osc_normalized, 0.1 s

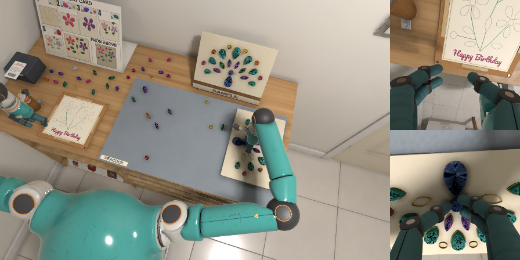R 457 -472 843, 0 0 -100, 99 -14 0, 11, tips 0 -15 145, 12 12 146, -12 15 146. L 393 384 912, 1 0 -100, 0 -100 0, 40, tips 0 29 145, 12 -28 147, -12 -28 147. Base. Camera 65 -296 1812, 40 5 -92, 14 -99 1

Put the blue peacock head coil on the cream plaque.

[0.000, 0.000, 0.000, 0.000, 0.000, 0.000, 0.83, 0.000, -0.013, 0.003, 0.000, 0.007, 0.000, 0.000, 0.016, 0.003, 0.000, 0.000, 0.000, 0.000, 0.000, 0.000, 0.37, 0.000, 0.000, 0.000, 0.000, 0.000, 0.000, 0.000, 0.000, 0.000, 0.000, 0.000, 0.000]
